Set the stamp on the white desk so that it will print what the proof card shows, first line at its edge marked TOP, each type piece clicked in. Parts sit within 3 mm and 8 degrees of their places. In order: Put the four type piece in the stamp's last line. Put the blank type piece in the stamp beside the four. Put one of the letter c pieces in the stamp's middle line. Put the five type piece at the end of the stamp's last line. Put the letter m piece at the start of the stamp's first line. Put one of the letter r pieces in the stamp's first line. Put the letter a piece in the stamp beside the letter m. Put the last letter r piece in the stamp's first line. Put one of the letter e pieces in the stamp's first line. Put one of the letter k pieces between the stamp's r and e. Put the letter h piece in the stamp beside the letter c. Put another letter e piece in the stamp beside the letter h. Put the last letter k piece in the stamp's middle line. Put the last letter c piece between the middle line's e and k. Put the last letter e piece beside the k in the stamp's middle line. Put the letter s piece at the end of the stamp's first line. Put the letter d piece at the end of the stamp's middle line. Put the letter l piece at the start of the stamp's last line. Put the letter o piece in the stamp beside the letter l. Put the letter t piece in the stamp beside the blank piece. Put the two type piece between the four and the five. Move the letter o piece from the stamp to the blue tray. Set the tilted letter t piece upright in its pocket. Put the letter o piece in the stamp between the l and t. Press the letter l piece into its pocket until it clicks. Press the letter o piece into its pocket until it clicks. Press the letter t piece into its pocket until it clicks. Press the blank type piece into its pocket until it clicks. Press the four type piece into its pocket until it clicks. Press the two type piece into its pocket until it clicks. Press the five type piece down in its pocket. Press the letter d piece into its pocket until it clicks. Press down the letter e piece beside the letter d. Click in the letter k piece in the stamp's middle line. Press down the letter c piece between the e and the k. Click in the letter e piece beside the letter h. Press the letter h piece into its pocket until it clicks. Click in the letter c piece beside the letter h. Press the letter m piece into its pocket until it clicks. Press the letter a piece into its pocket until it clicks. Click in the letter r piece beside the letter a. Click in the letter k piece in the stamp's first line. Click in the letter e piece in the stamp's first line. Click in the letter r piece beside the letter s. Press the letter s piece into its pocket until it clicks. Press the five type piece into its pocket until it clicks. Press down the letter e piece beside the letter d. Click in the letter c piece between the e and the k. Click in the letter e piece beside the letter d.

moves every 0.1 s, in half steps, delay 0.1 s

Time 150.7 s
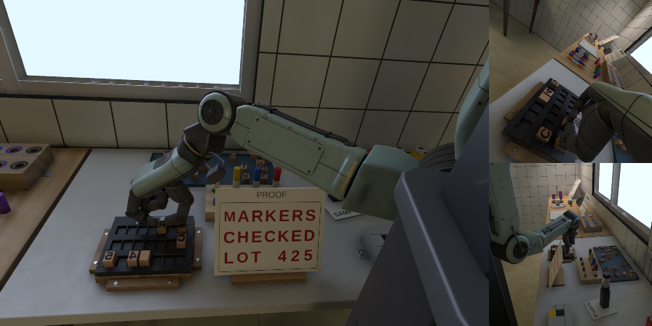C532 R469609359504600498400504495002t522541629i524570631m508554576r487551567e567549318

Rt500499500i500501500
hold
Rt500499500i500502500
Rt500497500i499504500m500499503r500499503
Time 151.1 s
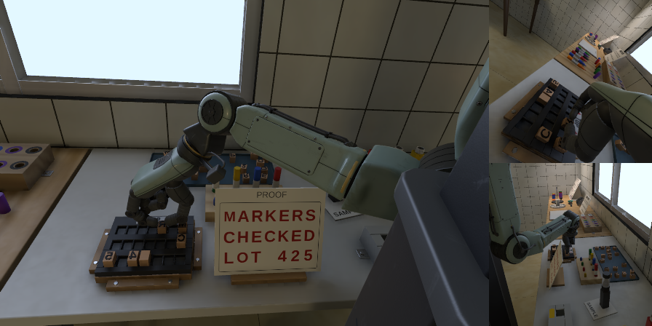C532 R469609359504600498400504495003t522540629i524571631m508554576r487551567e567549318

Rt500498500m500500507r500499506
Rt500499500m500500507r500499506
R500498500m500500507r500499507
R500492500m500499506r500499506
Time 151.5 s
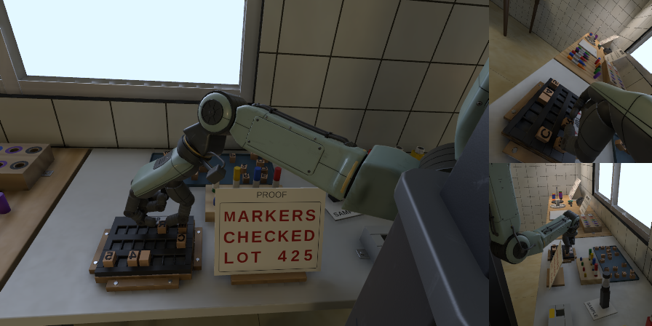C532 R469609359504600498400504495007t522538629i524575631m508553582r487550573e567549318

R499484504
R490472526r500499502
R481464552500502500500m500500502
R468470584502504501500r500500501
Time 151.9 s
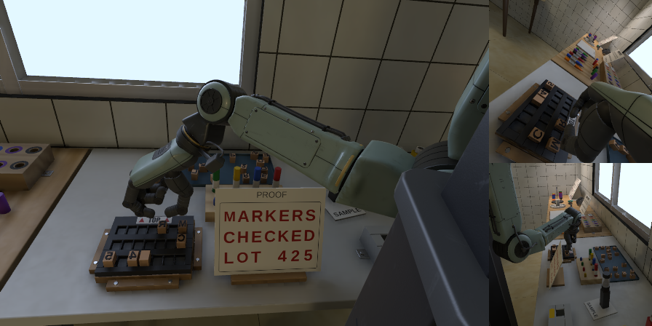C532 R468605361503600499400503495006t522538629i523575631m508552588r487549579e566549319

R459484607502504501500
R458496620502504501500
R464504623502504501500
R468512621502504504500
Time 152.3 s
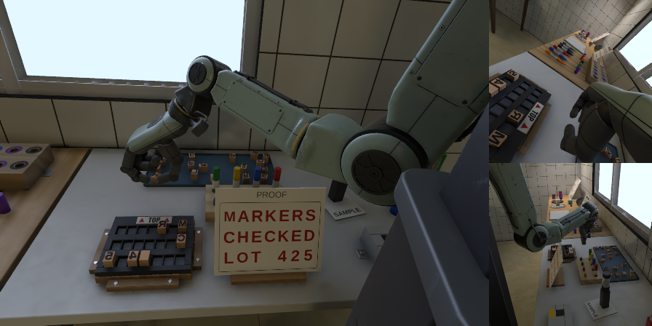C532 R459602387502600499400502498006t522538629i523575631m508552590r487549580e552547332

R472518617503504503500
R477526602503504503500
R483534583
R490538550
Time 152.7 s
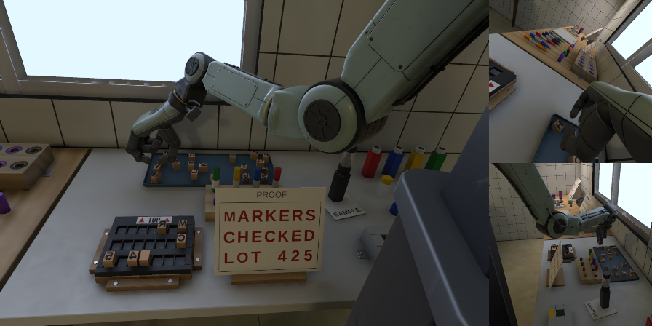C532 R453606411501600499400501501006t522538629i523575631m508552590r487549580e540540350

R496538520
R500528503
R501514498502502501500
hold
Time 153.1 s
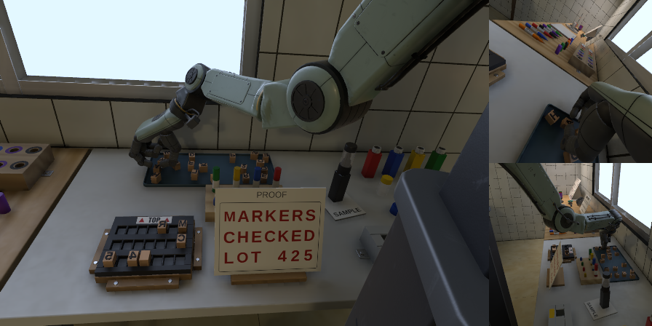C532 R452613416500600499400500501006t522538629i523575631m508552590r487549580e536536356

hold
hold
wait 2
R500500500t500503500i501496500
Rt500505500i501494500
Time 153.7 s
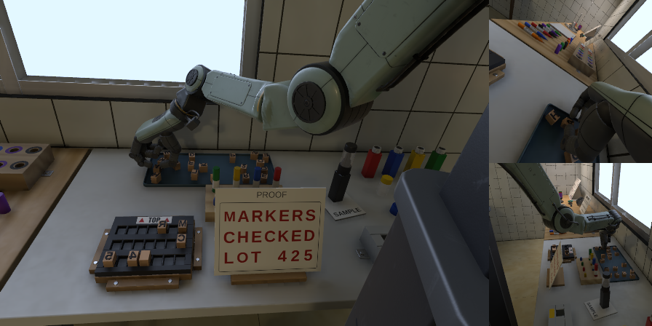C532 R452613416500600500400500502006t522538629i523575631m508552590r487549580e536536356

Ri501494500
Rt500498500i500499499
Rt500501498i500497497m500500499r500500499
Rt501503497i501496497m500500497r500500497
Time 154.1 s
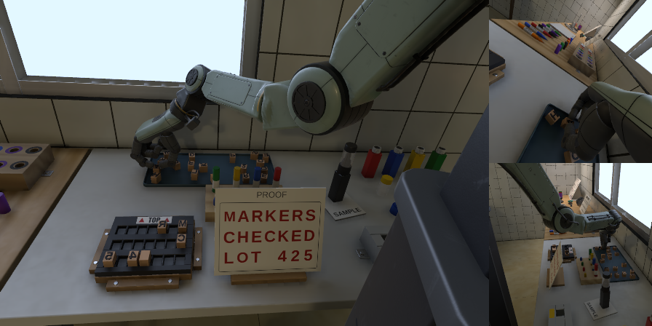C532 R452613416500600500400500502002t522540629i524571632m508552590r487549580e536536356

Rt501504498m500500496r500500496
Rm500500496r500500496
Rt500505498i500496498m500500496r500500497
Ri500495498m500500496r500500497
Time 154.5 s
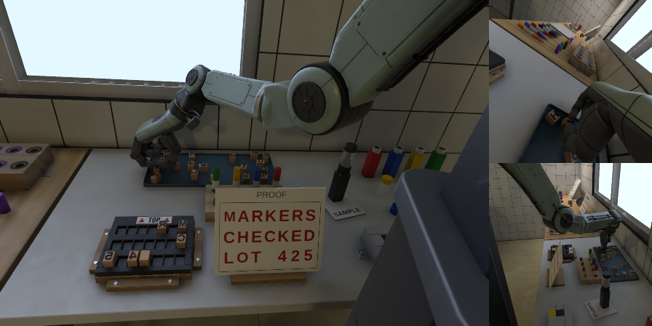C532 R452613416500600500400500502002t522540628i525570630m508552586r487549576e536536356

Rt501506498m500500496r500501497
R500496500
R500490500t501508497i501493497m500500497r500501497
R503478500500504500500
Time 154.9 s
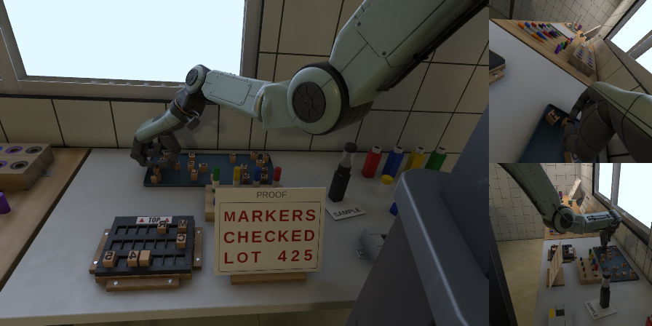C532 R452613416500600500400500502002t522540628i524570631m508552581r487549572e536536356

R507466501500512500500m500501497r500501497
R514468505500528500500
R522482509500544500500
R529494510500554500500m500501499r500501499
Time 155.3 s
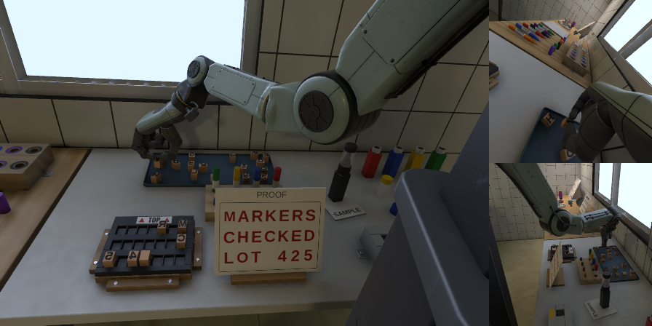C532 R453607416500600500401500513002t522541629i524570631m508553577r487551569e539539352

R533498511501556498500
R536500510501554498500
R536500510500554500500
R537500509500554500500
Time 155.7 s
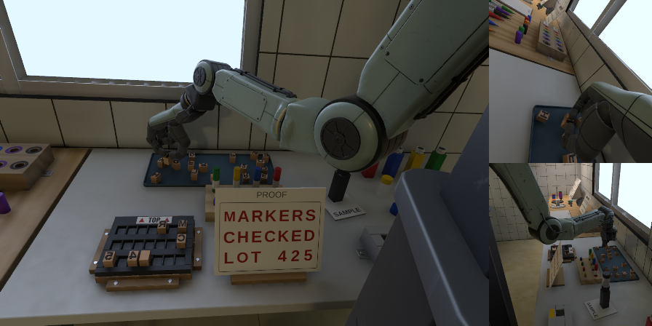C532 R460606418500600500412500547002t522541629i524570631m508554576r487552568e546544343

R539500510501552498500
R539500510501552498500
R539500510501554498500
R540500512501556498500
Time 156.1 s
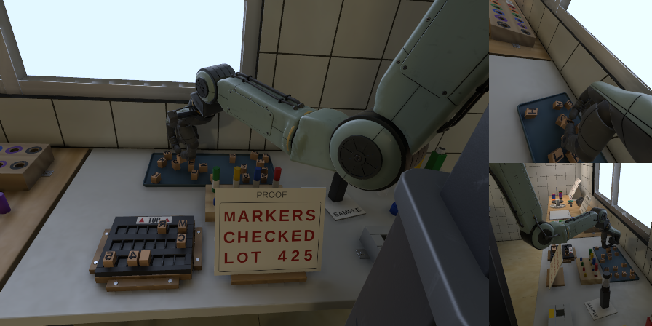C532 R468606421500600499438500578002t522541629i524570631m508554576r487552568e550546337

R545502510501556498500
R545502510501558498500
R545502510500560497500
R544502507500564497500
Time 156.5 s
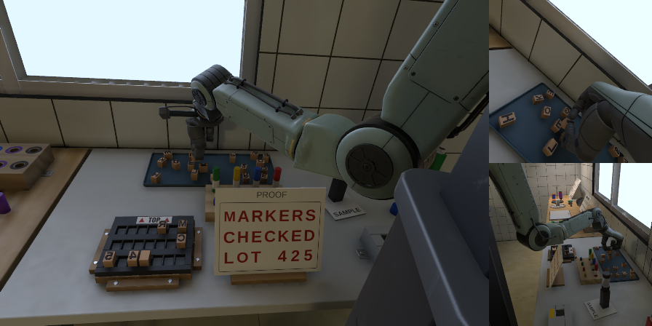C532 R479606423499600500482499598002t522541629i524570631m508554576r487552568e551546334

R544500507500566497500
R543500506498568499500
R540502503498570499500
R537502501500570497500
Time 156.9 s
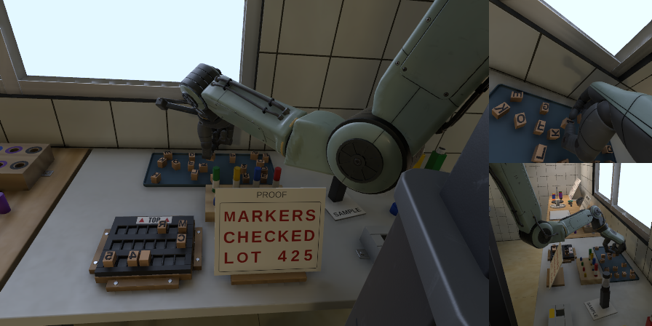C532 R489606425499600500532500595002t522541629i524570631m508554576r487552568e547545336

R535502496498572496500
R529504494497568497500
R522504493498562499500
R515514492498546499500
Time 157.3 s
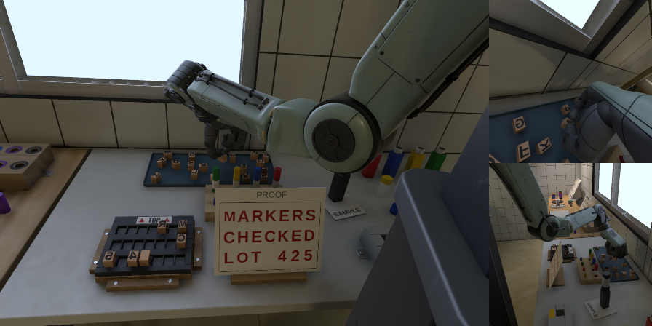C532 R495607425499600501571500570002t522541629i524570631m508554576r487552568e540542343

R507532495
R501536498497504497500
R500522500
R500508500500500500500
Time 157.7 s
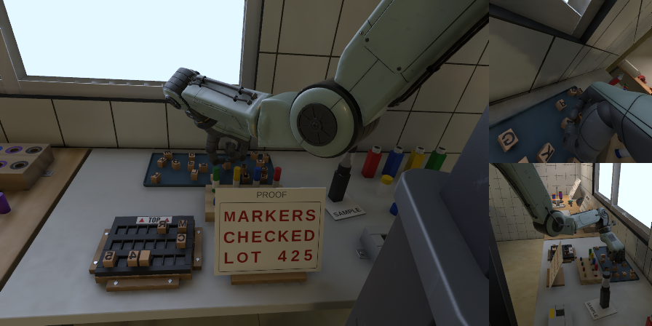C532 R498612423500600500587500549002t522541629i524570631m508554576r487552568e536539347

hold
R500502500
hold
hold
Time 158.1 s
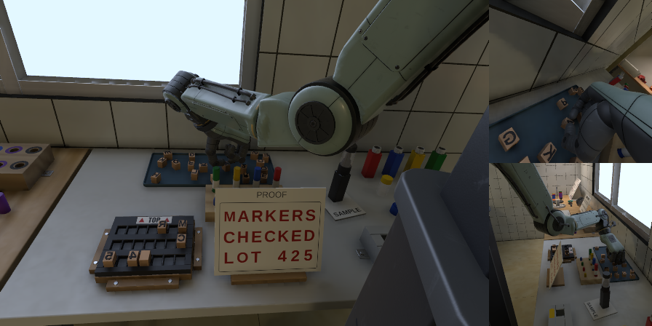C532 R498613423500600500587500549002t522541629i524570631m508554576r487552568e535539347

hold
Rt501504498i501496498
Rt501500500i500499500
Rt500499500i500501500
Rt500499500
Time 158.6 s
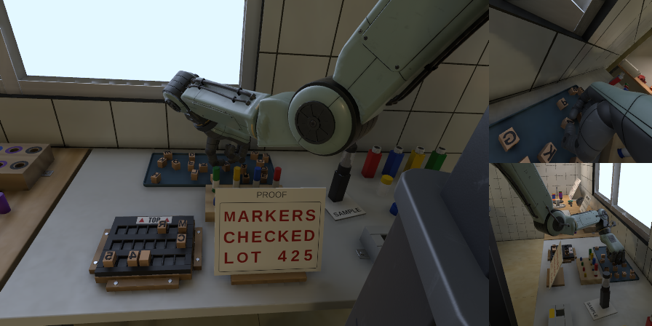C532 R498613423500600500587500549002t522541629i524570631m508554576r487552568e535539347

Rt500498500i500502500
Rt500498500i500502500
Rt500495500i499505500m500500501r500500501
Rt500497500m500499506r500498505
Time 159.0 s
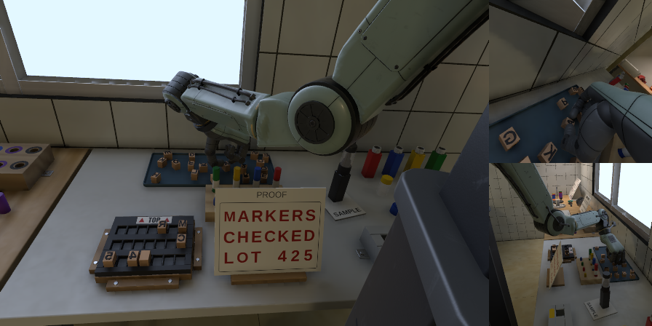C532 R498614423500600500587500549006t522538628i524573631m508554576r487552568e535539347

Rm500498509r500497508
Rm500499509r500497508
R500496500m500500506r500499506
R500488500r500500504
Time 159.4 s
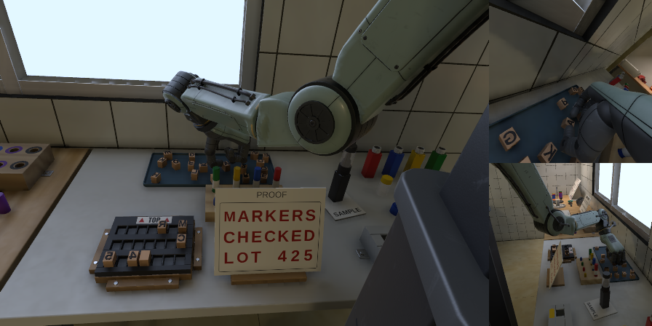C532 R498613424500600500587500549010t522536629i523576631m508552586r487548577e535539347

R500484500500490500500m500500502
R500486500498474499500
R502488501497456497500m500500501
R502492501495442496500m500500501
